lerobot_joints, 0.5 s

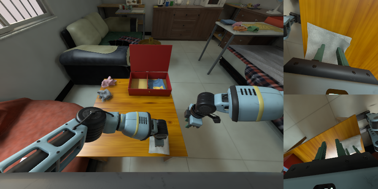R joints 125 51 -125 113 79 -59 -10, 446 -270 688, 0 1 -100, -96 27 0, 30. L joints 93 -6 -110 73 65 -64 -1, 386 -103 555, 0 -5 -100, 100 -1 0, 38. Torso joints 330. Base. Head 0 50. Camera 216 0 1226, 64 0 -77, 0 -100 0
{"right_j1.pos": 125.3, "right_j2.pos": 51.1, "right_j3.pos": -125.0, "right_j4.pos": 112.6, "right_j5.pos": 78.7, "right_j6.pos": -58.6, "right_j7.pos": -10.4, "right_grip.pos": 27, "left_j1.pos": 92.8, "left_j2.pos": -6.4, "left_j3.pos": -110.3, "left_j4.pos": 72.7, "left_j5.pos": 64.9, "left_j6.pos": -64.4, "left_j7.pos": -1.3, "left_grip.pos": 35, "t1.pos": 330.3, "forward.pos": 0.0, "left.pos": 0.0, "turn_left.pos": 0.0, "pan.pos": -0.1, "tilt.pos": 50.0}

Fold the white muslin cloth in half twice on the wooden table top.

{"right_j1.pos": 125.4, "right_j2.pos": 51.1, "right_j3.pos": -125.0, "right_j4.pos": 112.6, "right_j5.pos": 78.7, "right_j6.pos": -58.7, "right_j7.pos": -10.4, "right_grip.pos": 27, "left_j1.pos": 92.8, "left_j2.pos": -6.0, "left_j3.pos": -112.2, "left_j4.pos": 77.6, "left_j5.pos": 62.8, "left_j6.pos": -64.7, "left_j7.pos": 4.6, "left_grip.pos": 36, "t1.pos": 330.1, "forward.pos": 0.0, "left.pos": 0.0, "turn_left.pos": 0.0, "pan.pos": -0.1, "tilt.pos": 50.0}
